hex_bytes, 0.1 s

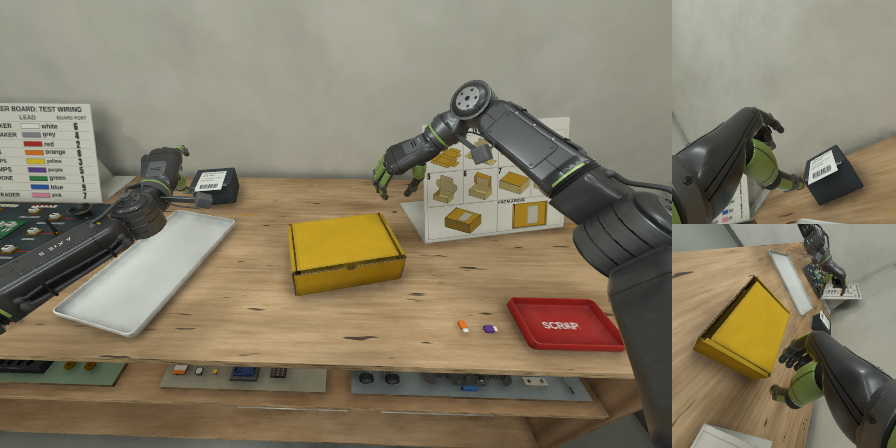R 139 322 510, -1 97 24, -100 1 -9, 36, tips 15 21 124, 21 73 125, 4 72 125, -13 73 122, -27 76 109. L -364 303 582, -14 57 81, 9 82 -57, 53, tips 15 2 124, 15 -89 125, 6 -44 74, -10 -40 66, -21 -39 60. Base. Head -2 39. Camera 484, 0 63 78, 100 0 0

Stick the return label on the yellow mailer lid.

7FB8008068008008009F28008008008008008008008008008008008008008008007F98108FA80080080097D7FC7CF7FE80183F800800800800800800800800800800800800800800800
